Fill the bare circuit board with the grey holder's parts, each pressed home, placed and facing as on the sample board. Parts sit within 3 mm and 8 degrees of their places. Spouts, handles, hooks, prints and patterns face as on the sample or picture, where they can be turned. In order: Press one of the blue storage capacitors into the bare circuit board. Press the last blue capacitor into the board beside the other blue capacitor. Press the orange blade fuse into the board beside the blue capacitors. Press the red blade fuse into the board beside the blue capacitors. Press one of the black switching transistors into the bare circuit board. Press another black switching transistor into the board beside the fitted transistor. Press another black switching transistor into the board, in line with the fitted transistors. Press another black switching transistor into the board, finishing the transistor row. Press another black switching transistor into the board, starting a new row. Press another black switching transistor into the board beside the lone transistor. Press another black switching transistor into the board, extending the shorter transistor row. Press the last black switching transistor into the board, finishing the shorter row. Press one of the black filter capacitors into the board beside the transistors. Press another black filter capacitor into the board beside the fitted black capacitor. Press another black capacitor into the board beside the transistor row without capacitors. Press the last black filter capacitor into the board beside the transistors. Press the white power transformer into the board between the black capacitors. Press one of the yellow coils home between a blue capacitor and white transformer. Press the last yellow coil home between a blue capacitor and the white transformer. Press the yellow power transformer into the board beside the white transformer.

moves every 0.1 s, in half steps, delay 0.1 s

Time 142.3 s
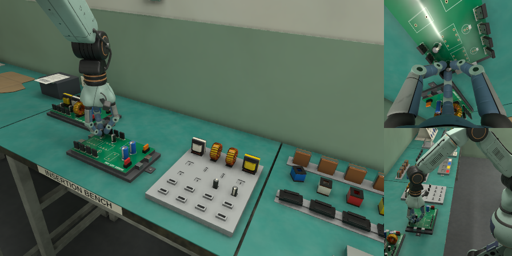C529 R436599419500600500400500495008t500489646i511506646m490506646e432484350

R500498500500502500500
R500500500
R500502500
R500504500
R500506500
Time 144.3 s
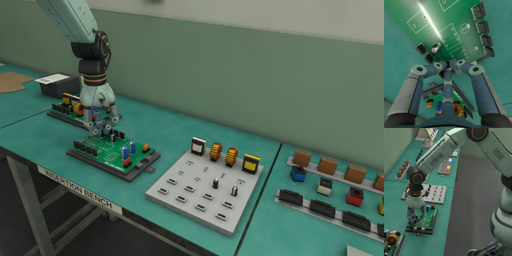C529 R436599419500600500400500497008t500489646i511506646m490506646e432483350

R502498499500498500500
R502500499
hold
R500504500
R500506500
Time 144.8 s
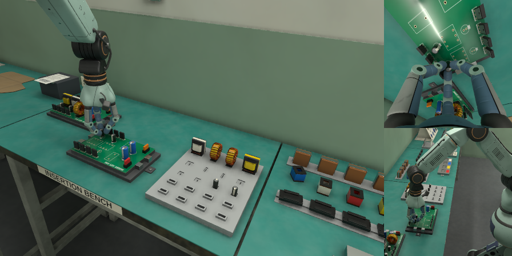C529 R436599418500600500400500496008t500489646i511506646m490506646e432483350

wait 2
R500502500
R500498500
R500498503500498500500
R498498504
R498500504
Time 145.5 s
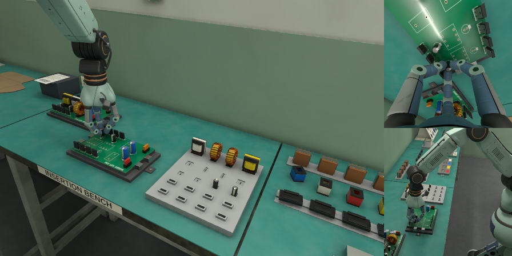C529 R436599419500600500400500496008t500489646i511506646m490506646e432483350

R498502501
R500506500
R500506500
R500504500
hold
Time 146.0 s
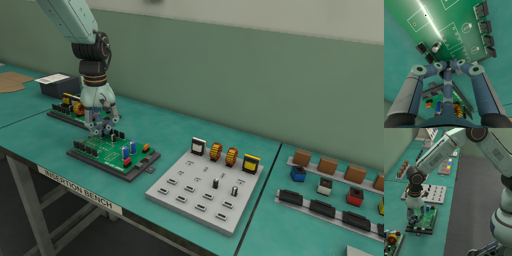C529 R436600419500600500400500496008t500489646i511506646m490506646e432484351

hold
R500506500t500509495i486493491m512493493
R500512500t500516491i478488485m520488487
R499514498t500519489i475486482m524486483
R500516497i475486482
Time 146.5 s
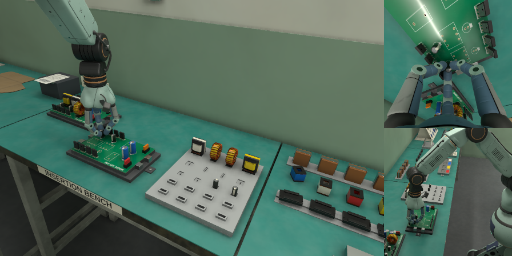C529 R436601419500600500400500496007t500489645i510506645m490505646e432484351

R500512500m524487483
R500504500
R500500500
R500498500
hold
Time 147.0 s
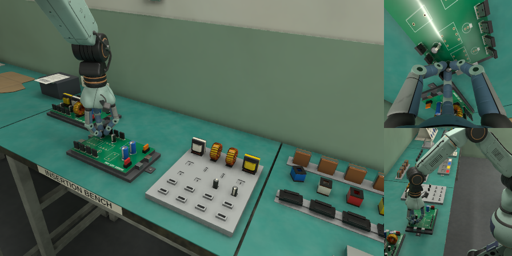C529 R436601419500600500400500496007t500489646i511506646m490505646e432484351

hold
R500500500t500510495i487492492m513493492
Rt500499500i499500500m501500500
Rt500498500i502501500m498501500
R500502500t500497500i502501500m498501500
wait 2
R500492500t500498500i502501500m498501500
R502480499
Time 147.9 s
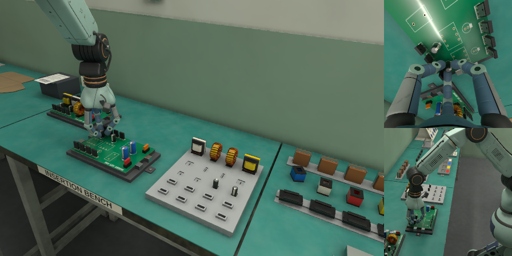C529 R436601419500600500400500496013t500486646i513507646m487506646e432484351

R512460493500498500500i501501500m498501500
R526442485500496500500t500498500i501501500m498502500
R549432472500496500500
R574432458500496500500t500498501i501501501
R596446444m499501501
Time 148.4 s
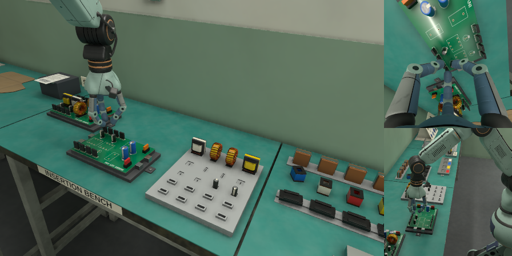C529 R444587415500600500400500493019t500483646i515509646m485508646e434478344

R608466437
R614484435498504501500
R614496435497506500500
R614500435499506498500
R613502434
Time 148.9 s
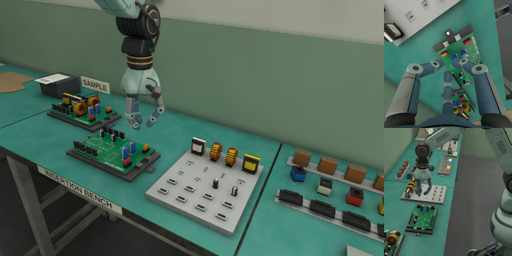C529 R474581398499600500400499495021t500482647i516509647m484509647e442472332

R616500434499504498500
R616504434499506498500
R614520435
R610538436499504498500
R595562447500500497500
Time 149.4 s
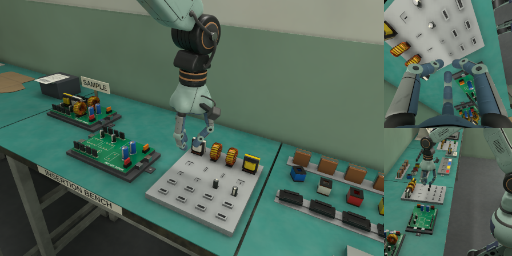C529 R505584380499600500400499499021t500482647i516509647m484509647e453473327

R576578457500494497500
R551574471499494498500
R528558484500496500500
R512540493
R503524498
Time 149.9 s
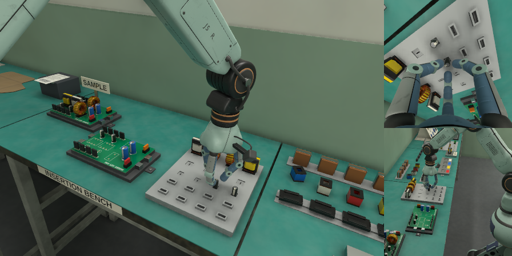C529 R520601371499600500400499496021t500482647i516509647m484509647e467482330

R500512500
hold
hold
Rt500506500i495497500m505497500
R500502500
Rt500506500i495497500m505497500
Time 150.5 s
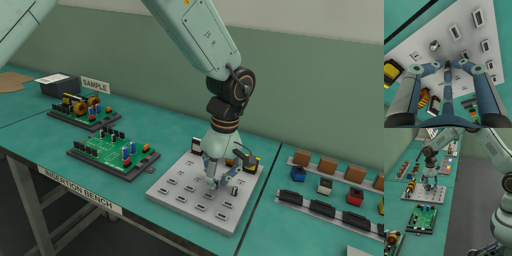C529 R521603371500600500400500496016t500485647i514508647m486508647e468484331

Rt500502499i497498499m503498499
Rt500505497i494496496m507496496
Rt500508496i490494494m511494494
Rt500509496i489494494m511494494
Rt500508496
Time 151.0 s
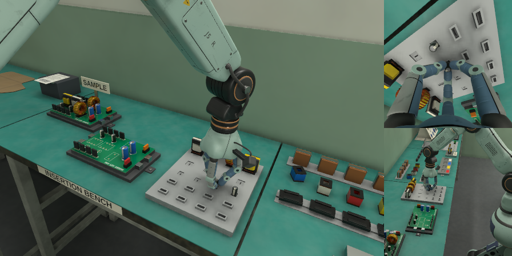C529 R521603371500600500400500496009t500488646i511506646m489506646e468484331

Rm510494494
hold
hold
R500488500
R498470501500502500500
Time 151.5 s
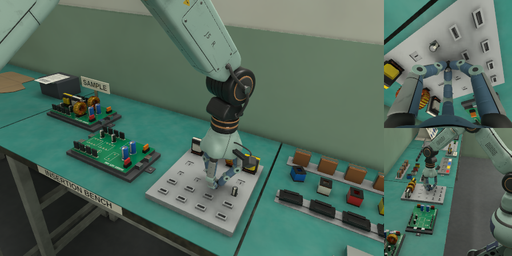C529 R521603371499600500400499496008t500489646i511506646m489506646e468484331

R491444505499516498500
R479426509499536498500
R457434516500566500500
R437456523500590500500
R421480528500598500500
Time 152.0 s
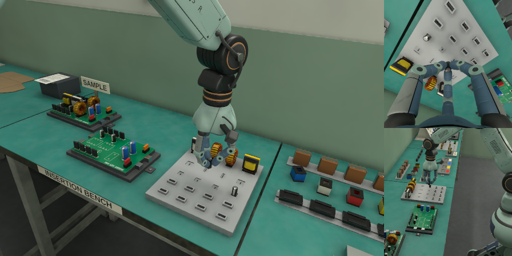C529 R514588373500600500405500532008t500489646i511506646m489506646e460477327

R410494534500596500500
R403500534501596502500
R403500534501594502500
R406500535501594502500
R404500536500594500500
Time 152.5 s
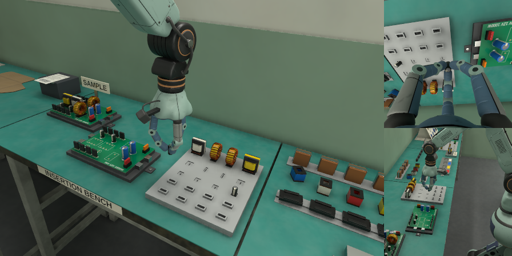C529 R489587382501600500465500594008t500489646i511506646m489506646e449471327

R403500534500594500500
R403500534501594502500
R406500535501592502500
R404500536501592502500
R403500534501592502500
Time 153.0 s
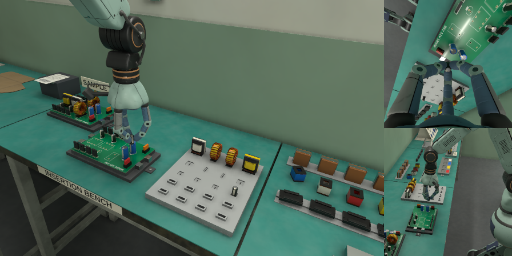C529 R463587392501600500549500587008t500489646i511506646m489506646e440469328

R404504533501594502500
R421518528501596502500
R438532525501598502500
R459542516501576502500
R476544508503546500500
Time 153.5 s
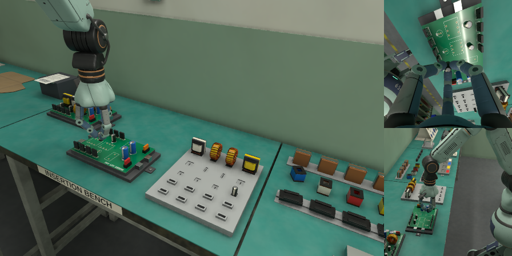C529 R441591399501600499598500519008t500489646i511506646m489506646e434471334

R490534503503522500500
R496522501500508500500
hold
R500504500
hold
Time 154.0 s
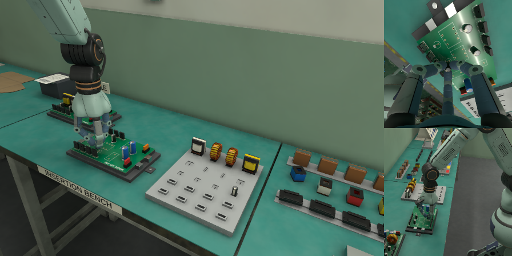C529 R439598400501600500600499504008t500489646i511506646m489506646e433474339

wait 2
R500502500500502500500
R501506502500506500500
R501506502
R500506500
R500506500
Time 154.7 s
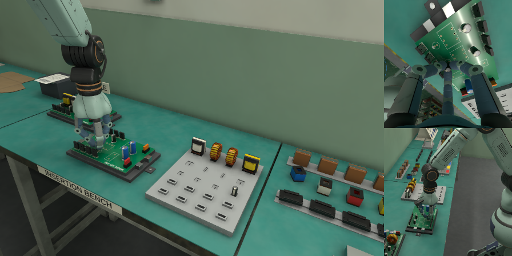C529 R439599400501600500600499501008t500489646i511506646m489506646e433475339

R500506500
hold
hold
hold
R500506500t500512493i483491489m517490489
R499512498t500519489i475487482m524486482
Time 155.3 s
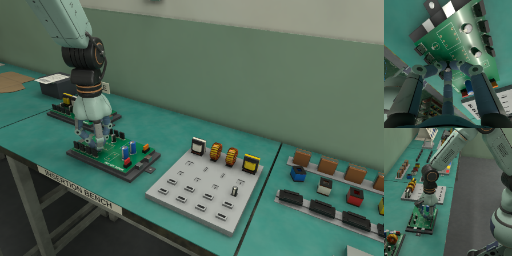C529 R439600400501600500600499502008t500489646i510506646m489506646e433475340

R500514497m525486482
R500516497
R500510500
R500504500t500519489i476486482
R500500500
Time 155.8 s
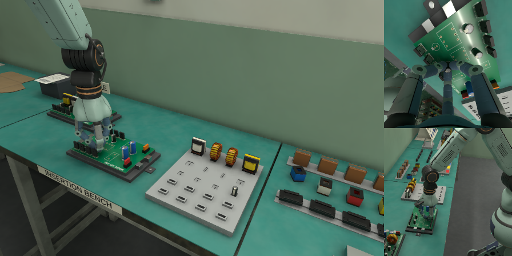C529 R439601400501600500600499502007t500489645i510506645m489505645e433475340

R500498500
R500498500
hold
hold
Rt500510495i487493492m513493492
R500500500t500499500i499500500m501500500
Rt500498500i502501500m498501500
Rt500497500i502501500m498501500
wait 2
R500490500t500498500i502501500m498501500
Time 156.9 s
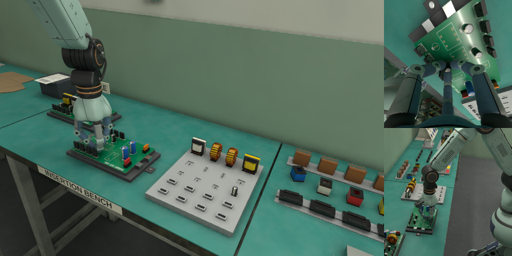C529 R439601400501600500600499502013t500486646i512507646m487507646e433475340

R502474499500498500500
R512450496500490500500t500498500
R525434491500476500500t500498500i502501500m499501500
R548442481498456501500
R571462474498442501500t500498501i502501501
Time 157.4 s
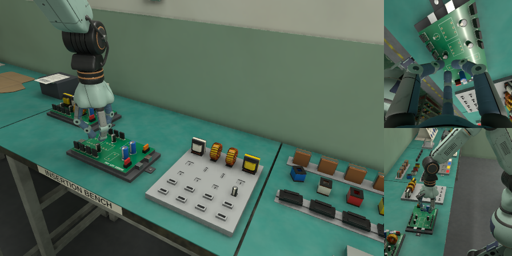C529 R443589398501600500599499515018t500483646i515508646m485508646e433471334

R591482468500438500500m499501501
R604494461500440500500
R607500458500440500500
R610500459500440500500
R610500459499440498500
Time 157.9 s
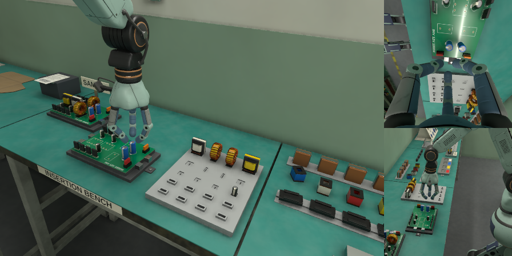C529 R469586389499600501575500566021t500481647i516509647m484509647e440469327

R610502459499440498500
R610502459499438498500
R610500459499438498500
R610500459499438498500
R611502460499436498500
